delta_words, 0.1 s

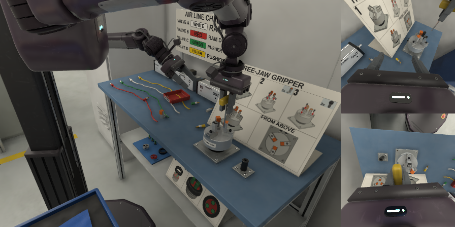R 179 366 641, 1 100 0, -70 1 72, 17. L 77 377 884, 71 61 -35, -45 0 -90, 80. Base. Camera 581, 0 51 86, 100 0 0

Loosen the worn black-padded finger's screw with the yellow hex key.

R left 19 away 18 cw 22 close 17 L right 0 tipaway 0 B500500500
